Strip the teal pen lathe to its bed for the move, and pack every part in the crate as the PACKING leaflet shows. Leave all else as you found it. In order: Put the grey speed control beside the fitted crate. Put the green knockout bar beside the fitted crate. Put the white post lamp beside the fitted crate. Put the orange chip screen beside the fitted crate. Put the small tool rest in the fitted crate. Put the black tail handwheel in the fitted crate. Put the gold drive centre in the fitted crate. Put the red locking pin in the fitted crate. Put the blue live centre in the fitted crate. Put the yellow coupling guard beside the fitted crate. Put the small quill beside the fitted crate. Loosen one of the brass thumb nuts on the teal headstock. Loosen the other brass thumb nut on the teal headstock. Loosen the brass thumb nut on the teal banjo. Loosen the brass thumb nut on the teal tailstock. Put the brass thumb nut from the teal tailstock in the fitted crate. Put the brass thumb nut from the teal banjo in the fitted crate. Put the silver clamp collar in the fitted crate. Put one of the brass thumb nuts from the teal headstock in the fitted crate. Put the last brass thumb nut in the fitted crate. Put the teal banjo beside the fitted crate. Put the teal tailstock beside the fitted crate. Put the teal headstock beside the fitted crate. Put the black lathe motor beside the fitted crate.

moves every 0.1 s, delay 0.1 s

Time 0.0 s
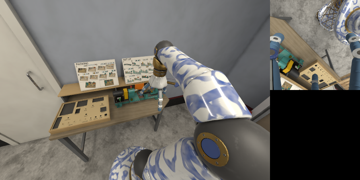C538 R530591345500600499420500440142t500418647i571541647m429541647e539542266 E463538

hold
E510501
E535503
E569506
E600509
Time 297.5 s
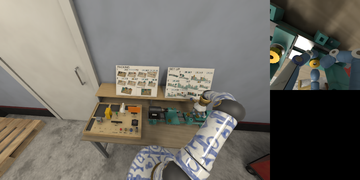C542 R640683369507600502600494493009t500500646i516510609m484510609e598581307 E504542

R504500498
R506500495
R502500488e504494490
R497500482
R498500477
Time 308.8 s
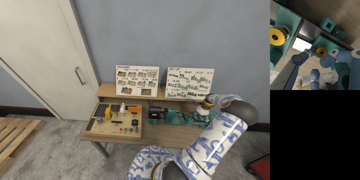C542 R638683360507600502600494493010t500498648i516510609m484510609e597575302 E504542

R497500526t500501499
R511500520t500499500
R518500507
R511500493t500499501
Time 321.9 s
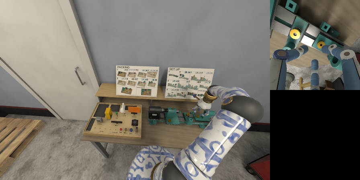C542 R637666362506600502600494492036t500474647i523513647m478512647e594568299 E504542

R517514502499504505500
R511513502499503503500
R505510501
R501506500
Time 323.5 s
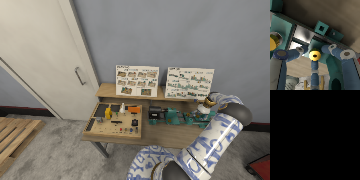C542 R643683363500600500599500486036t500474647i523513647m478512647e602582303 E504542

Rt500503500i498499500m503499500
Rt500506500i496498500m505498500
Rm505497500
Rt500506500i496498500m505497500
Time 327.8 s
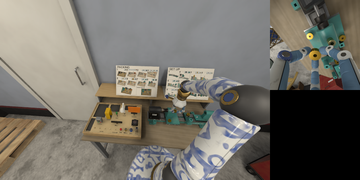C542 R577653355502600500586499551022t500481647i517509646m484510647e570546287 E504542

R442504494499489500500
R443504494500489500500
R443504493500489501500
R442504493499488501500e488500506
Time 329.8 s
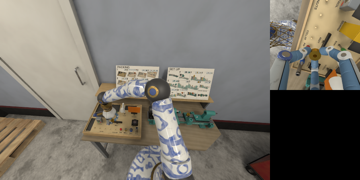C542 R452664340504600499517500599022t500481647i516510646m483509647e518564317 E504542

R455530495500491501500m514493494e463532511
R469538497501493501500e471531510
R482541498501496501500
R492534499
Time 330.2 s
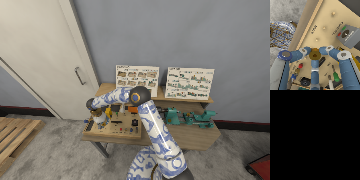C542 R439677338504600499507500600022t500481647i517510646m483510647e507575321 E504542

R497523500
R500511501
hold
hold
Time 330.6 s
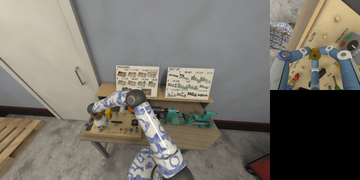C542 R437686338503600500506500600022t500481647i517510646m483510647e503581322 E504542

hold
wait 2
Rm513491493
hold
hold
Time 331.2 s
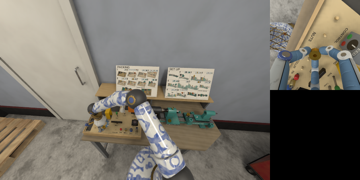C542 R437686339503600500507500600022t500481647i517510646m483510647e503581322 E504542

R501503501
R502507502500499500500
R502506502
hold
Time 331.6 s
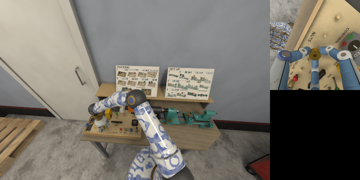C542 R437688339503600500506500600022t500481647i517510646m483509647e503582323 E504542

hold
hold
R500501500
R500502500
R500503500
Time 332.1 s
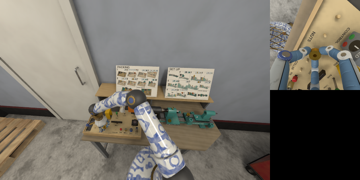C542 R438688339503600500506500600022t500481647i517510646m483509647e503582323 E504542

R500504499
R500504499
R500503500
hold
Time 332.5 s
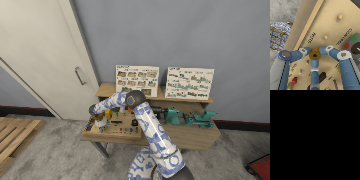C542 R438690339503600500506500600022t500481647i517510646m483509647e502583323 E504542

hold
hold
R500504500
R500507500
R500505500
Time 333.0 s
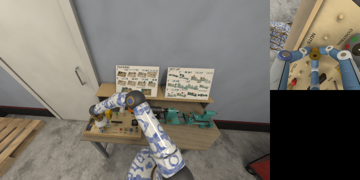C542 R437691339503600500506500600022t500481647i517510646m483509647e502584323 E504542

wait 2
Rt500508497i492495496m510494495
Rt500503499i497498499m504498499
Rt500499500i501500500m499500500
Rt500499500i501500500m499500500
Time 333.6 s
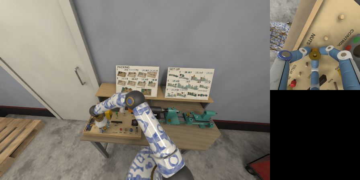C542 R437692339503600500506500600023t500480647i517510646m483510647e502584324 E504542

Rt500498500i502501500m499501500
Rt500498500i502501500m498501500
Rt500494500i505503500m495503500
Rt500493500i504502500m495503499
Ri502501500m497502499
hold
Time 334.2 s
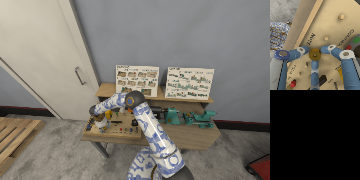C542 R437692339503600500506500600034t500475647i522512646m478513647e502584324 E504542

hold
hold
R500488499t500499499
R500475495
R499466482500499500500t500501500
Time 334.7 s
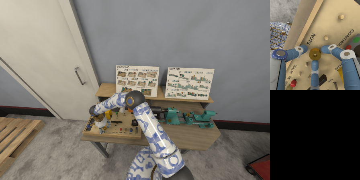C542 R438689339503600500506500600037t500472646i522513646m477513646e503581322 E504542

R500463470500497500500t500502500e510473487
R513465469500494500500
R530471476499492500500t500501500
R545482490499491500500
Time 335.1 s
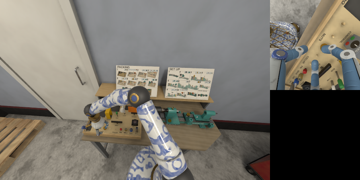C542 R439676329503600501501499600036t500473646i522513646m477513646e507571318 E504542

R553491502499491500500
R557496509499491500500e543481497
R559497510499491499500e544484496
R558497510499491499500e542485492
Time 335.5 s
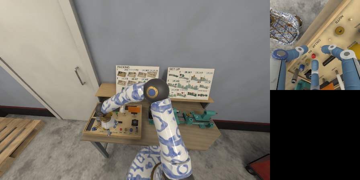C542 R460670328501600500488500599036t500474646i522513646m477513646e524560315 E504542

R557497510500491499500e541486489
R558496510500491499500
R558496510499492499500
R558496510499492500500
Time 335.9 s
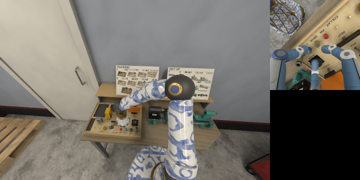C542 R484669332502600501475500597036t500474646i522513646m477513646e542553310 E504542

R558497509500491500500e537492482
R558497509500491499500e536494481
R558497509500491499500e533496480
R558496509500491499500e532498479
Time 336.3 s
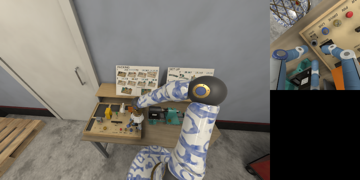C542 R509668336501600500463500593036t500474646i522513646m477513646e558550302 E504542

R558496509500491499500e531500480
R558496510500491499500e531502481
R558497510500492499500
R557496509500492499500
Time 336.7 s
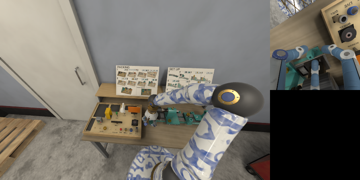C542 R533666340501600500450500587036t500474646i522513646m477513646e572550293 E504542

R557496509500491499500
R558496509500491499500e529511483
R558496509500491499500
R557496509500491500500
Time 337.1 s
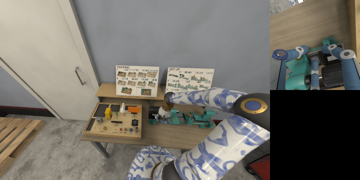C542 R558664344500600500440500580036t500474646i522513646m477513646e585553285 E504542

R557497509500491499500
R558497509500492499500e524516490
R557496509500492499500e524518491
R557496509500491499500e522519494
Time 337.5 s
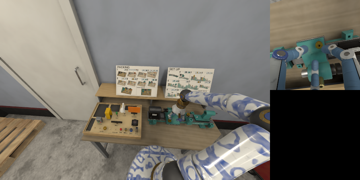C542 R585663348500600500429500570036t500474646i522513646m477513646e598561278 E504542

R557497510500491499500e519520497
R556499512500492499500e518522501
R554501515500492499500e517524507
R543508522500493499500e515526517
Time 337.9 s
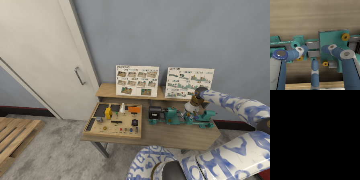C542 R606662352500600500421500562036t500474646i522513646m477513646e605568277 E504542

R531514528500495499500
R516515527
R506512520
R501506511
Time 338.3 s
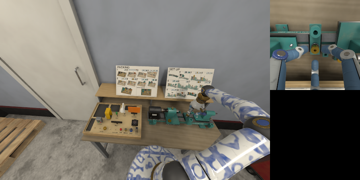C542 R621667363499600499417500556036t500474646i522513646m477513646e610580287 E504542

R499502504
hold
hold
hold
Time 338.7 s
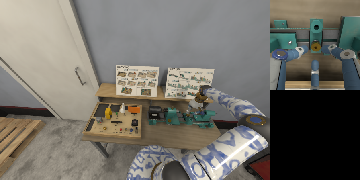C542 R621668365500600500417500556036t500474646i522513646m477513646e610581288 E504542

hold
R499507501500500501500
R499514501
R499518501500500501500
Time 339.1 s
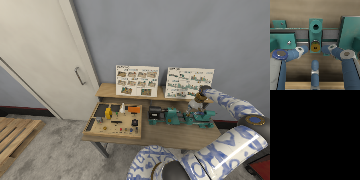C542 R620671365499600500417500556036t500474646i522513646m477513646e610582289 E504542

R499518500
R499515500
R500511500
R500506500
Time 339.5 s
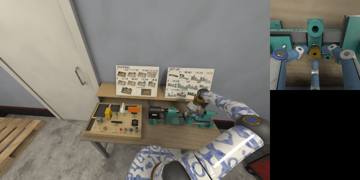C542 R620677365499600500417499556036t500474646i522513646m477513646e611585290 E504542

R500502500
hold
Rt500502500i498499500m502499500
Rt500504500i496498500m504498500
hold
Rt500504500i496498500m504498500
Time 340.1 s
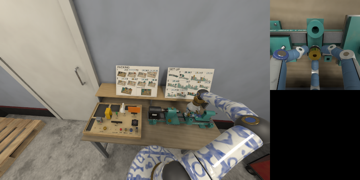C542 R620678365499600500417499556032t500476646i521512646m479513646e611585290 E504542

Rt500504500i496498500m504498500
Rt500504500m504498500
Rt500499500i501500500m504497500
Rt500506497i492495496m507495496
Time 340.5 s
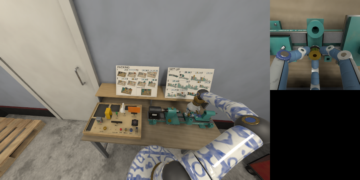C542 R620678365499600500417499556025t500479647i518510647m482511647e611585290 E504542

Rt500518491i477486486m522487486
Rt500524487i471484480m527485481
Rt500523488i473484481m526486482
Ri474484482
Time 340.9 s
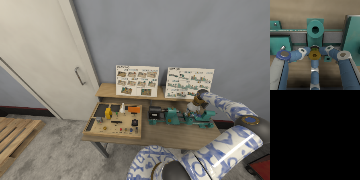C542 R620678365499600500417499556021t500481646i515510646m484509646e611585290 E504542

Rt500521489
hold
hold
R500499500500497500500
R500499500500493500500
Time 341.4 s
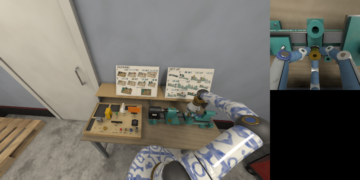C542 R620678365499600500417499555021t500481646i516510646m484509646e611585290 E504542

R500498500500492500500e503504497
R500498500500492500500
R500495500500494500500
R500492499500496500500
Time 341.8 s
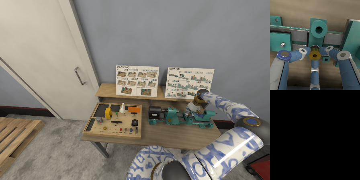C542 R620677365499600500411499545021t500481646i516510646m484509646e612586289 E504542

R500489499
R500488500
R500492501
Rt500523487i473482480m528485480
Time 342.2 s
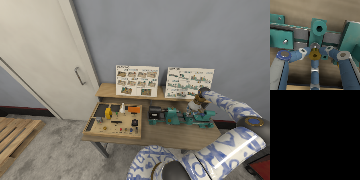C542 R620673365499600500410499543021t500481646i516510646m484509646e611584289 E504542

Rt500526485i470480476m531484476
Rt500528483i467479473m534482473
R499498498t500527484i467480474m532482475
R499490492t500522488i473483481m526485482
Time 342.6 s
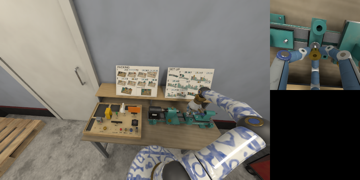C542 R620673365499600500410499543020t500481645i516509646m485509645e611584288 E504542

R497480485500499500500t500518491i477486486m521488487
R491469476500498500500t500515492i481488488m518490489
R481464471500497500500t500514494i483489490m516491491e491470468
R467470472500496500500t500512495i484490491m514492492
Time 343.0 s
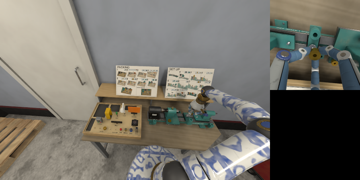C542 R617663357499600500409499542021t500481646i516509646m485509645e610577282 E504542

R456481477500495500500t500511495i486491492m513493493
R447493485499495501500t500511495i487491493m512494494
R444502491499496501500i487492493e487486501
R442507496499496501500t500510496i488492494m511494495e489490508
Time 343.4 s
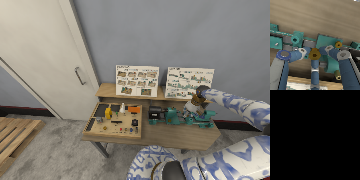C542 R599657349500600500407500536022t500480646i517509646m484509645e604565273 E504542

R442509497500495501500e488491512
R442510497500495501500m511495495e487492516
R443510497500496500500e486493519
R443509497500496500500i489492494e485494522
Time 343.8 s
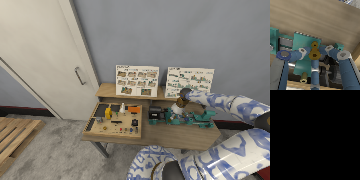C542 R574661347500600500404500529022t500480646i517509646m484509646e598561278 E504542

R442509497500496501500
R442510497500496501500m510494495
R443510497500495501500
R443510496500495501500e479501530
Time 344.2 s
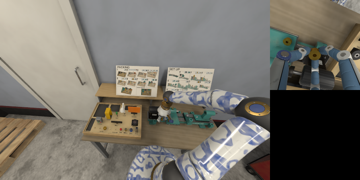C542 R550665346501600500403501524022t500480646i517509646m484509646e590558288 E504542

R443509496500496501500e477503532
R443509496500496500500e474505533
R443509497500496500500
R443510497500496501500
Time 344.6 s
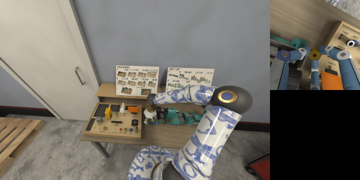C542 R526669344501600500402501518022t500480646i517509646m484509646e579558302 E504542

R443509497500495501500
R443509497500495501500e465512530
R443509496500496501500e463514529
R444509496500496501500e461515526
